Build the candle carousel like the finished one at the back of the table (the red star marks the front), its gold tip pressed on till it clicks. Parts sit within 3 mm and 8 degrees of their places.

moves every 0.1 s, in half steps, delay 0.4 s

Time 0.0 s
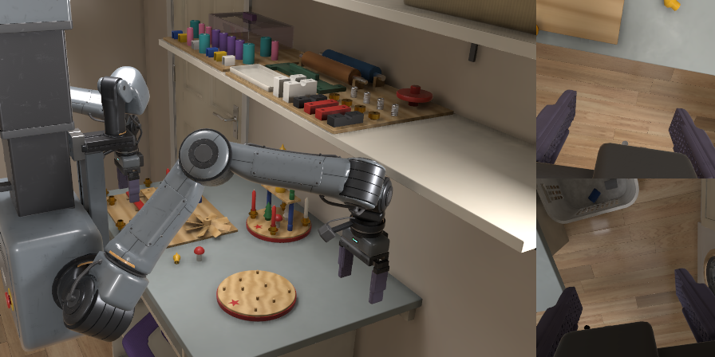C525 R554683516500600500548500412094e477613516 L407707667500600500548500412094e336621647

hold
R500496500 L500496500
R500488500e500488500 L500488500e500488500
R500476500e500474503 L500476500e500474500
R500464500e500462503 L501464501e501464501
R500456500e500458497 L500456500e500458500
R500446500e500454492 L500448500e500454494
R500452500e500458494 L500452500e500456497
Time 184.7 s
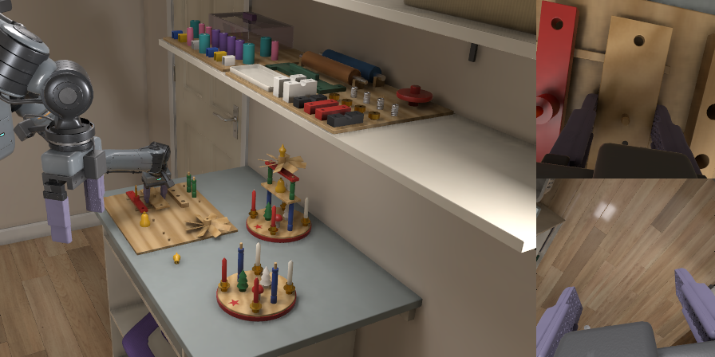C525 R430622464500600500476500403094e373551516 L409761769486596526588500548054e370686683

hold
L500482500
L501462499
L510450487500502500500
L520450470499506499500
L535454445499512499500
L549460428499520499500
L554470419499528499500
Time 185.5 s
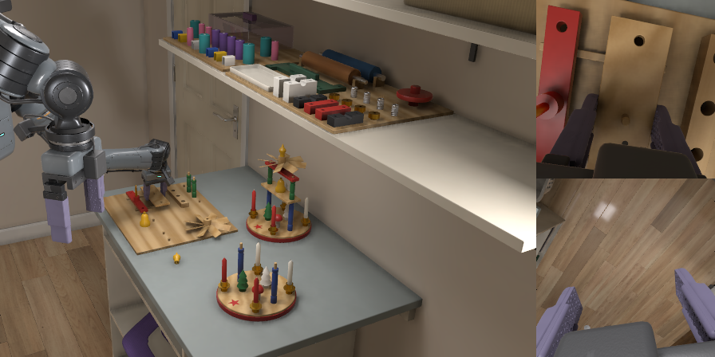C525 R430622464500600500476500403094e373551516 L409757769486595526588500548053e368687683

L553476424499534499500
L548480432500536497500
L542484441500538497500
L538488445501538496500
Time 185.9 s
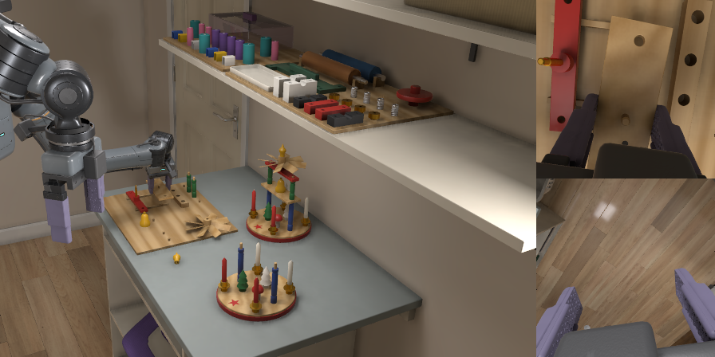C525 R430622464500600500476500403094e373551516 L416746758490596527592499539053e363690679

L537488449504536496500
L537488449506536497500
L537488449504538496500
L537488449504536496500
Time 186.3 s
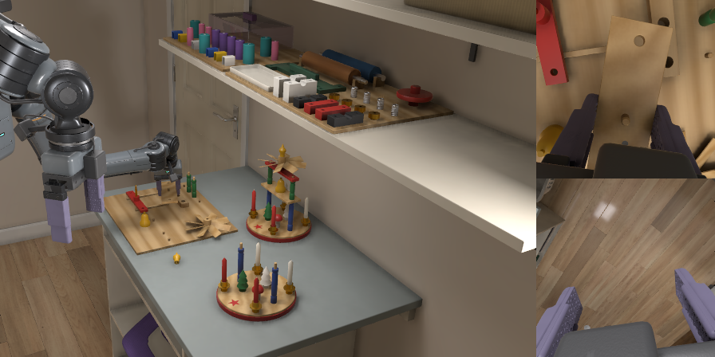C525 R430622464500600500476500403094e373551516 L426742744498596528599498517053e358693673

L538488448505536494500
L538488448507536496500
L538488448507536496500
L537486449507536496500
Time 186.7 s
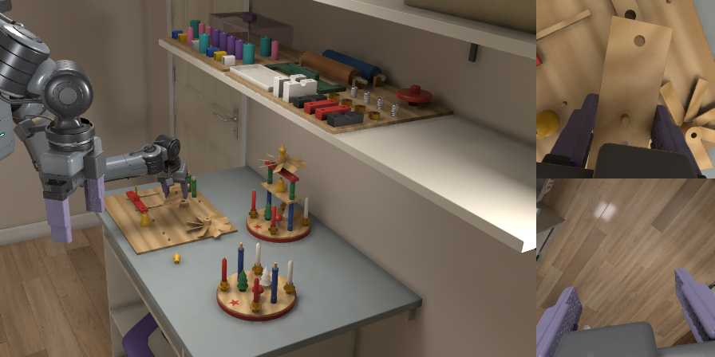C525 R430622464500600500476500403094e373551516 L435739731510595530599494484053e356696667

L537486447505538494500
L538486445506538497500
L538488445506536497500
L538488445504536498500
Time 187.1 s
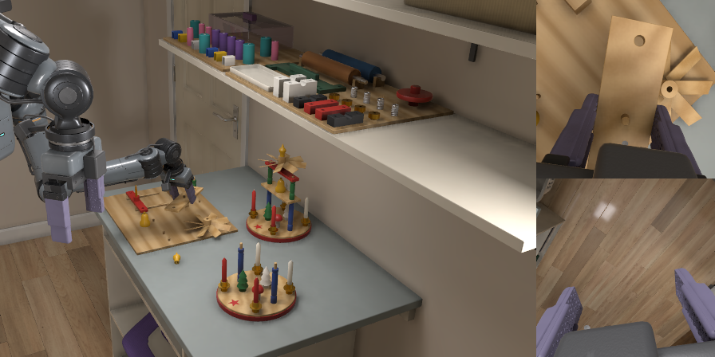C525 R430622464500600500476500403094e373551516 L444736719522593531590493457053e354697661

L535488442503536500500
L537486444504536501500
L537488444504538501500
L537488444503538503500
